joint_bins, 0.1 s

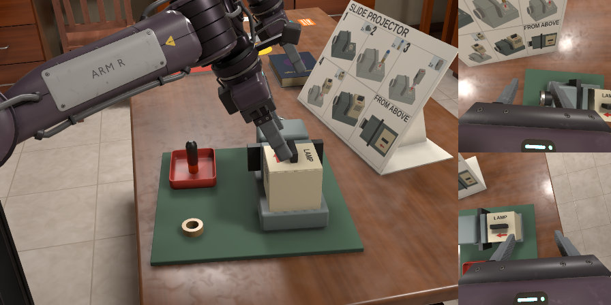R joints 10 23 -32 106 -46 -76 -98, 478 -100 248, 43 0 -90, 1 -100 0, 77. L joints 12 28 -14 92 -48 -60 -113, 562 243 236, 45 0 -89, 0 -100 0, 63. Torso joints 945. Base. Camera 383 -789 639, 2 86 -51, 100 -5 -4

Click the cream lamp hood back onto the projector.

121 135 136 135 124 133 129 179 128 128 128 128 128 128 128 145 128 128 128 128
